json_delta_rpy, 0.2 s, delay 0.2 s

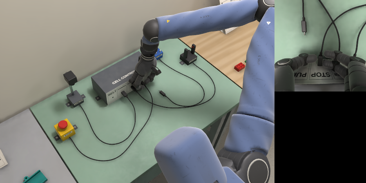R 684 -332 35, 1 11 -99, -4 99 11, 16, tips 0 -20 159, 15 19 160, -15 18 160. Base. Camera -29 246 1147, 49 -37 -79, -61 -79 -1

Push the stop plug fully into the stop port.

{"arm": {"position": {"x": -4.3, "y": -1.8, "z": 12.8}, "rotation": {"roll": -0.2, "pitch": 0.3, "yaw": 0.0}, "grip": 0.12}}
